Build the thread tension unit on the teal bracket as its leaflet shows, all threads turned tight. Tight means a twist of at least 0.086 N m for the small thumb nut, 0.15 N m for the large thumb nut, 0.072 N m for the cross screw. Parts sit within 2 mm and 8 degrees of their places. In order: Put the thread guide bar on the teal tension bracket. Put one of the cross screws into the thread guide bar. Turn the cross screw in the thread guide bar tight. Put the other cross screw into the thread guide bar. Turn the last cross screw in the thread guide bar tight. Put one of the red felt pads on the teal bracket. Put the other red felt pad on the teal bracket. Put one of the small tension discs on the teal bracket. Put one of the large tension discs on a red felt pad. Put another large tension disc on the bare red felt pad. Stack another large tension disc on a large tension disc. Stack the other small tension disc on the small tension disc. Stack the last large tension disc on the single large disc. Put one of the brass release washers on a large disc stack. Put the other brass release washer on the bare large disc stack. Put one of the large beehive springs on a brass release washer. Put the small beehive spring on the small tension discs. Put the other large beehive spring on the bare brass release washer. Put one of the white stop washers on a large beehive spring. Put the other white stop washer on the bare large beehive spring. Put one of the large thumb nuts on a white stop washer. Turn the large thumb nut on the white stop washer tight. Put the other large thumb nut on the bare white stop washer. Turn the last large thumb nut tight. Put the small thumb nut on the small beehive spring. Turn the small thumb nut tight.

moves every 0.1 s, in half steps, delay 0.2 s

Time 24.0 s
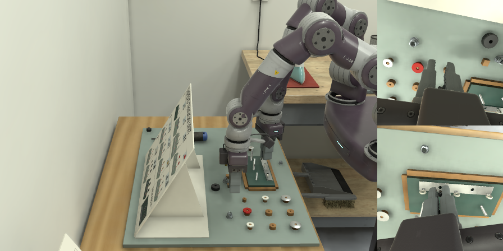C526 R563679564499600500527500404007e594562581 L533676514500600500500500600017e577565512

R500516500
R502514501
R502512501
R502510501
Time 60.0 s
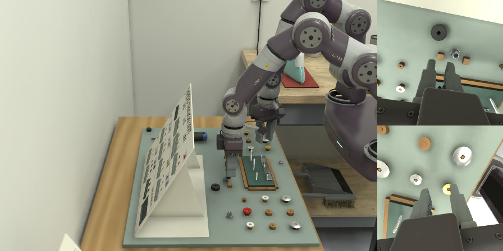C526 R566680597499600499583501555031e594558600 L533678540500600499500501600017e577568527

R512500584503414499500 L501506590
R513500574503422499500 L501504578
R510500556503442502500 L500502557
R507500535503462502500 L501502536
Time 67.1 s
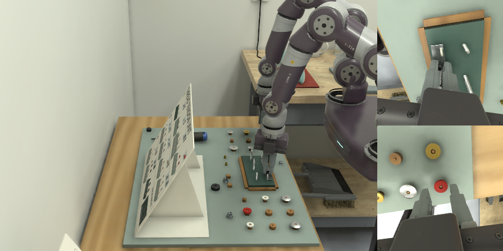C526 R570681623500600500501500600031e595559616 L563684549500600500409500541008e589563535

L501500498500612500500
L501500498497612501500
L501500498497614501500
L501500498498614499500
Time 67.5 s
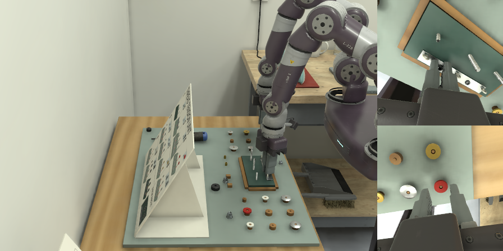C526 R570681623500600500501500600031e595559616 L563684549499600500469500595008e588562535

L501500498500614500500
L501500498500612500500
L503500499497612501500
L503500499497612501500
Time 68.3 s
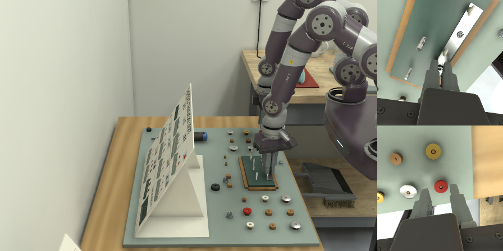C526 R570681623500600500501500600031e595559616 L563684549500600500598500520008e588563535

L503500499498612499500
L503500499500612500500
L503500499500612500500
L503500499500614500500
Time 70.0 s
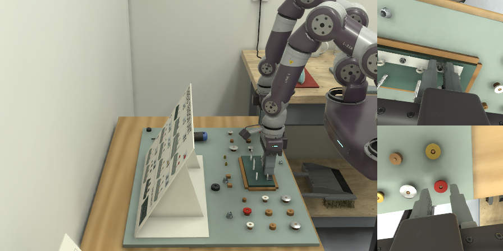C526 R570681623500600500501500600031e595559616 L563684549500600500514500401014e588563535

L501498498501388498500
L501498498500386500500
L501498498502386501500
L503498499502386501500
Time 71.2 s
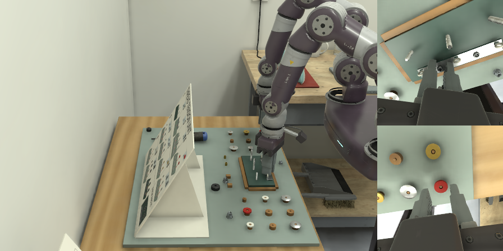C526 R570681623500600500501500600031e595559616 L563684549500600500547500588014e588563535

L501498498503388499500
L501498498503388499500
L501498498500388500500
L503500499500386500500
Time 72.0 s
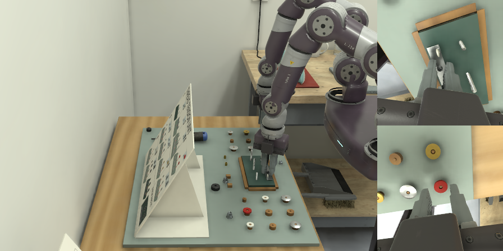C526 R570681623500600500501500600031e595559616 L563684549500600500407500537014e588563535

L501498498500388500500
L503498499500386500500
L503500499502394501500
L503500499502434501500
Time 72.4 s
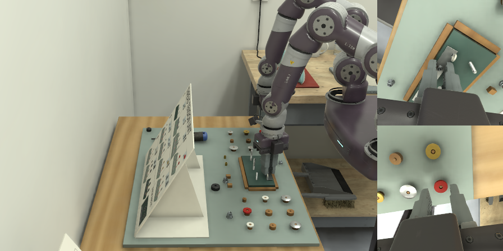C526 R570681623500600500501500600031e595559616 L563684549500600500410500456014e589563535

L501498498500476500500
L501498498500496500500
L501498498500500500486
hold
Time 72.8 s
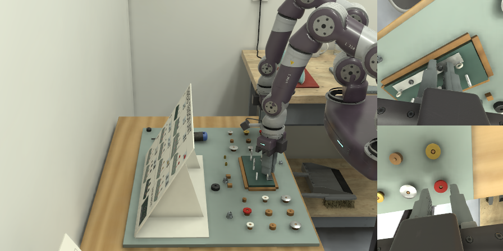C526 R570681623500600500501500600031e595559616 L563684549500600500435500424014e589563535

L503498499
hold
hold
hold
L503498499500546500500
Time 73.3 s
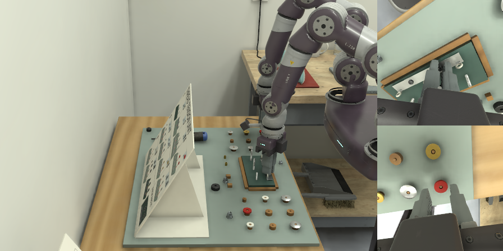C526 R570681623500600500501500600031e595559616 L563684549500600500435500424008e589563535

L503498499500594500500
L503498499500612500500
L503498499500612500500
L503498499500612500500
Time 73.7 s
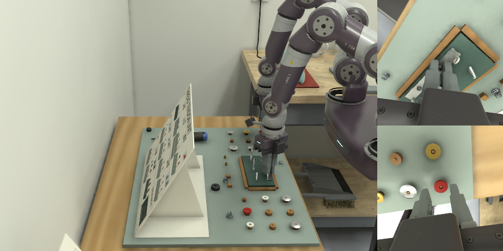C526 R570681623500600500501500600031e595559616 L563684549500600500405500469008e589563535

L503498499498612499500
L503498499498614499500
L501498498500614500500
L501498498500612500500
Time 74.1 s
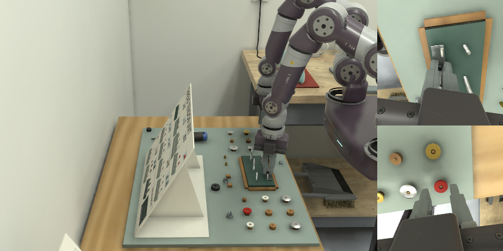C526 R570681623500600500501500600031e595559616 L563684549500600500413500550008e589563535

L501498498499612502500
L501498498499612502500
L501498498498612499500
L503500499498612499500
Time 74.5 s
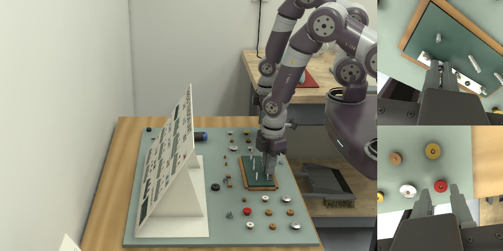C526 R570681623500600500501500600031e595559616 L563684549499600500469500595008e589563535

L503500499499614502500
L503500499499614502500
L503500499498614499500
L503500499498614499500
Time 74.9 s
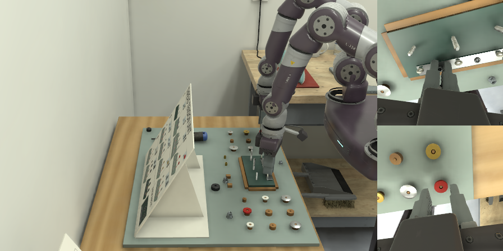C526 R570681623500600500501500600031e595559616 L563684549499600500550500587008e589563535

R503498499 L503500499500612500500
L503500499499612502500
L503500499499614502500
L503500499500612500500
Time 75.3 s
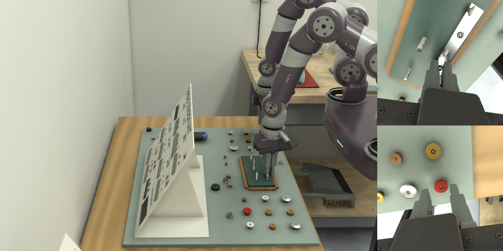C526 R570681623500600500501500600031e595559616 L563684549500600500598500521008e589563535

L503500499500612500500
L503500499499612502500
L503500499497612501500
L503500499498614499500
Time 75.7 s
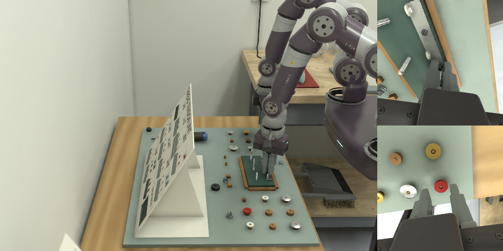C526 R570681623500600500501500600031e595559616 L563684549500600500575500433008e589563535

L503500499500614500500
L503500499500612500500
L503500499500606500510
L503500499500566500506
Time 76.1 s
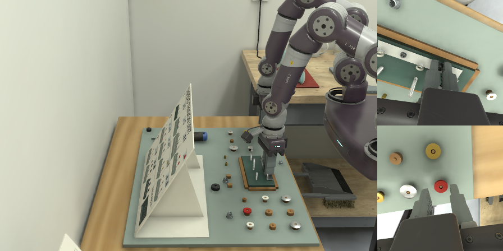C526 R570681623500600500501500600031e595559616 L563684549500600500511500401008e589563535

L503500499500524500500
hold
hold
hold
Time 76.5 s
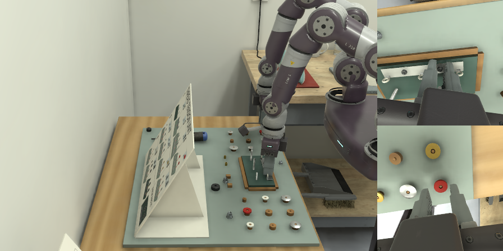C526 R570681623500600500501500600031e595559616 L563684549500600500471500404014e589564535

L501498498500452500500
L501498498502406501500
L503498499502388501500
L503498499500388500500
L501498498500386500500
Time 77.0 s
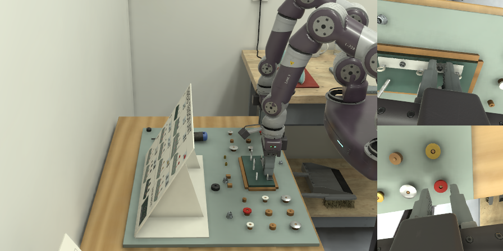C526 R570681623500600500501500600031e595559616 L563684549500600500504500400014e589564535

L501498498502388501500
L503498499502388501500
L503498499501386498500
L503498499501388498500
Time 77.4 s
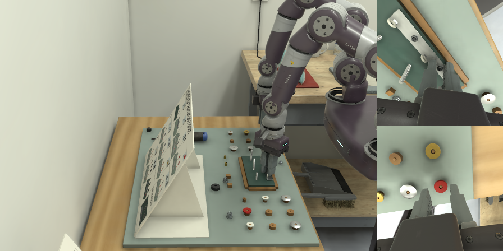C526 R570681623500600500501500600031e595559616 L563684549499600500577500436014e589564535

L501500498500388500500
L501500498502388501500
L503498499502386501500
L504498498503386499500
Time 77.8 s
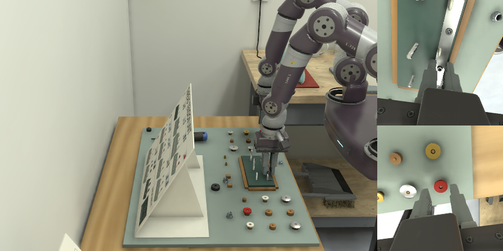C526 R570681623500600500501500600031e595559616 L563684549500600500599500514014e589564535

L503498499501388498500
L501498498500388500500
L501498498500388500500
L503498499502386501500
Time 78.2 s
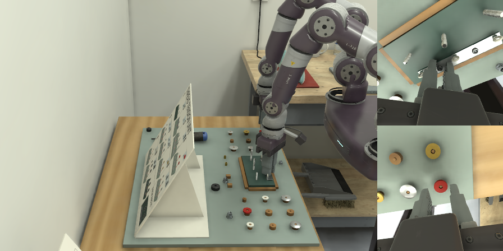C526 R570681623500600500501500600031e595559616 L563684549500600500547500588014e589564535

L503498499502386501500
L503500499502388501500
L501500498503388499500
L501498498503388499500
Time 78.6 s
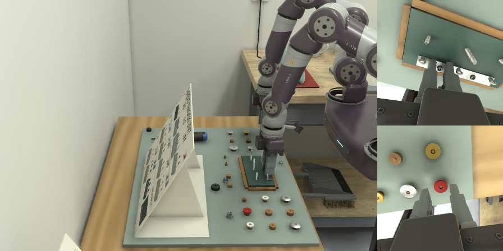C526 R570681623500600500501500600031e595559616 L563684549500600500465500594014e589564535

L503498499500388500500
L503498499500388500500
L503498499502388501500
L501498498502386501500
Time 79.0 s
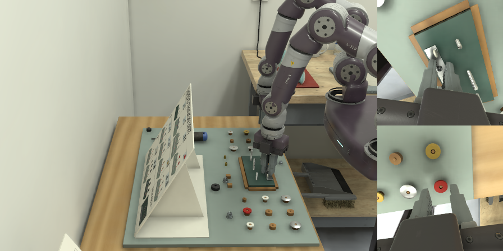C526 R570681623500600500501500600031e595559616 L563684549500600500412500547014e589564534

L501500498502386501500
L503500499500386500500
Re501500498 L503498499500396500500e495496504
L503498499502434501500
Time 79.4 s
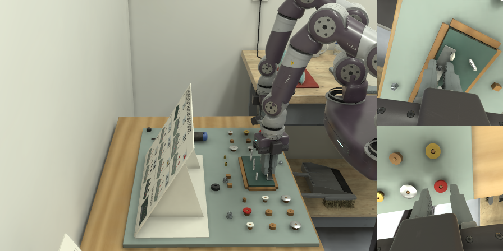C526 R570681623500600500501500600031e595559616 L563684549500600500406500465014e589564534

hold
hold
L501498498500500500486
hold
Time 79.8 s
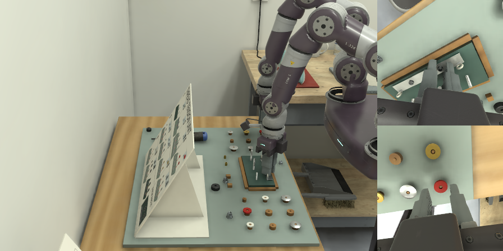C526 R570681623500600500501500600031e595559616 L563684549500600500435500424014e589564535

hold
hold
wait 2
L503498499500548500500
L503498499499594502500
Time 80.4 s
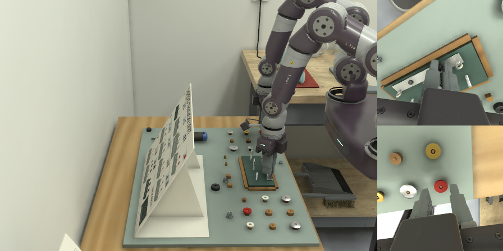C526 R570681623500600500501500600031e596559616 L563684549500600500435500424008e589564535

L503498499499610502500
L503498499498610499500
L503498499498612499500
L503498499500614500500
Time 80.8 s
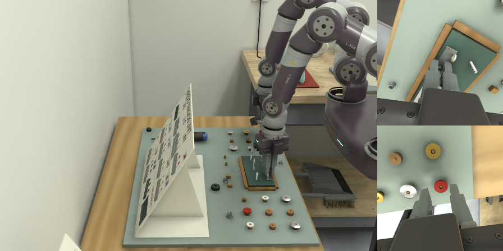C526 R570681623500600500501500600031e596559616 L563684549499600500402499479008e589563535

L503498499500612500500
L503498499498612499500
L503498499498614499500
L503498499498614499500
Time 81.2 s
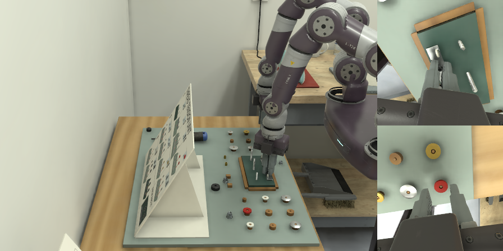C526 R570681623500600500501500600031e596559616 L563684549499600500418499558008e589563535

L503498499500614500500
L501498498500614500500
L501498498498612499500
L501498498497612501500
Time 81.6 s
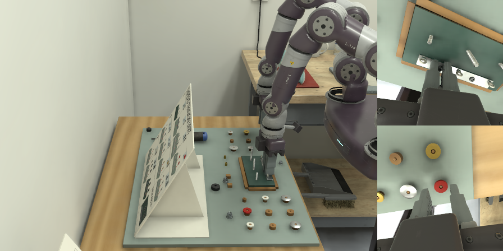C526 R570681623500600500501500600031e596559616 L563684549500600500489500599008e589564535

L501498498499612502500
L503498499500612500500
L503498499500612500500
L503498499499612502500
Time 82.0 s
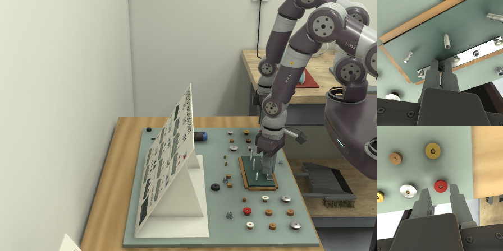C526 R570681623500600500501500600031e596559616 L563684549500600500567500575008e589564535

L503498499499612502500
L503498499497614501500
L503498499498614499500
L503498499500612500500
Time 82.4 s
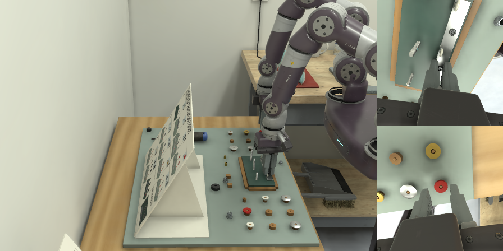C526 R570681623500600500501500600031e596559616 L563684549500600500600500501008e589564535

L501498498500612500500
L501498498499612502500
L501498498499612502500
L501498498500612500500
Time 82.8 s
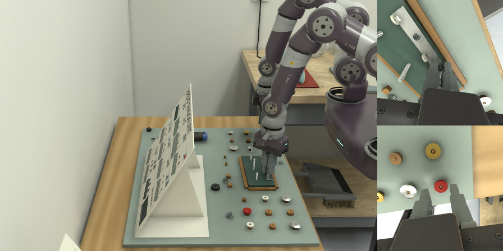C526 R570681623500600500501500600031e596559616 L563685549500600500567500426008e588564535

L501498498500614500500
L501498498499606502510
L501498498499566502506
hold
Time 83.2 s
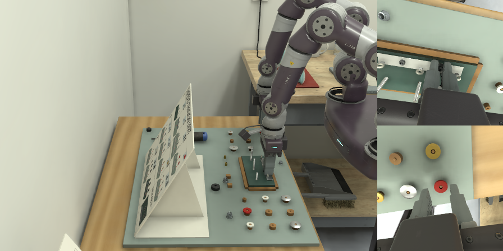C526 R570681623500600500501500600031e596559616 L563685549500600500491500400008e588564535

hold
L501498498500500500500
hold
L503498499
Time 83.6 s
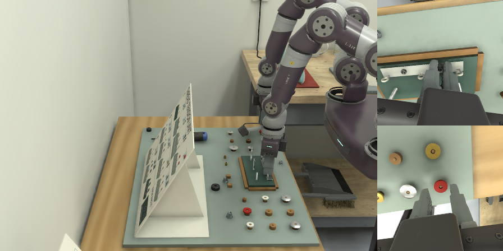C526 R570681623500600500501500600031e596559616 L563685549500600500472500404014e588564535

hold
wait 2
L501498498502454501500
L501498498502406501500
L503500499500388500500
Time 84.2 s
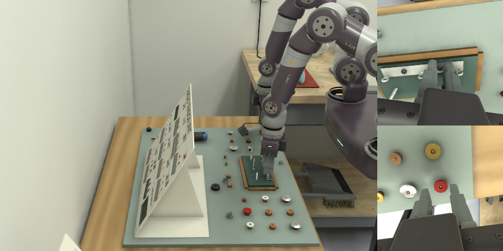C526 R570681623500600500501500600031e596559616 L563684549500600500475500403014e589564535

L503500499500388500500
L503498499500386500500
L501498498502388501500
L501498498502388501500
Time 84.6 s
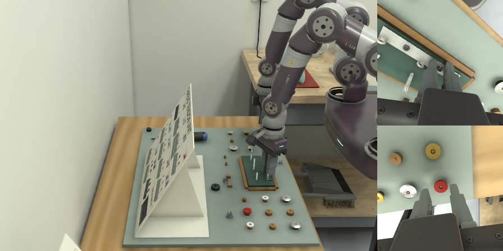C526 R570681623500600500501500600031e596559616 L563685549500600500554500416014e589564535

L501498498502386501500
L503498499501386498500
L503498499501388498500
L503498499500388500500
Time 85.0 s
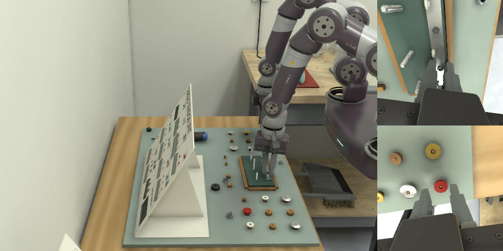C526 R570681623500600500501500600031e596559616 L563684549499600500599501484014e589564535

L503498499502388501500
L501500498502388501500
L501500498503388499500
L503498499501388498500
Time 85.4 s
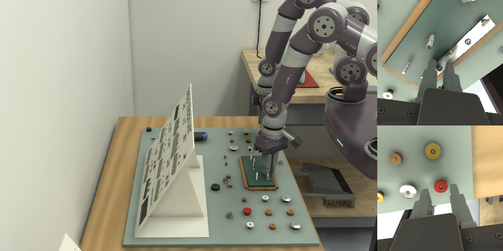C526 R570681623500600500501500600031e596559616 L563684549499600500578500562014e589564535

L503498499500386500500
L503498499502386501500
L501498498502388501500
L501498498503388499500
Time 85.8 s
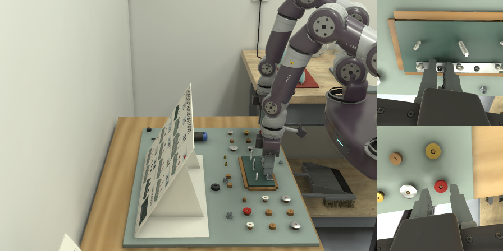C526 R570681623500600500501500600031e596559616 L563685549500600500506500600014e589564535

L503500499503388499500
L503498499500386500500
L503498499500386500500
L501498498502386501500
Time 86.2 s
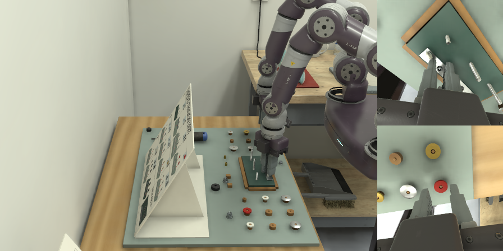C526 R570681623500600500501500600031e596559616 L563685549500600500430500572014e589564534

L501498498502388501500
L503498499502388501500
L503500499500388500500
L503500499500386500500
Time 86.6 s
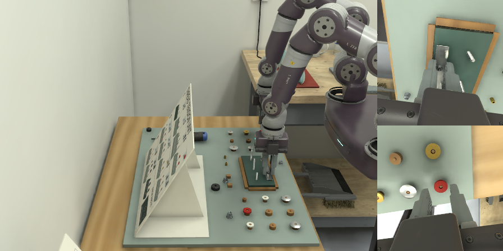C526 R570681623500600500501500600031e596559616 L563684549500600500401500485014e589564534

L501498498502396501500
L501498498502434501500
hold
hold
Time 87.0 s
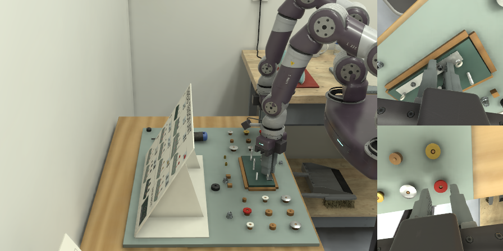C526 R570681623500600500501500600031e596559616 L563684549500600500432500427014e589564535

L503498499500500500486
hold
hold
hold
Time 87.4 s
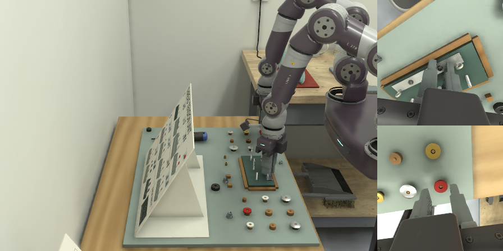C526 R570681623500600500501500600031e596559616 L563684549500600500435500424008e589564534

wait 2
L503498499500548500500
L503498499500594500500
L501498498500610500500
L501498498500612500500
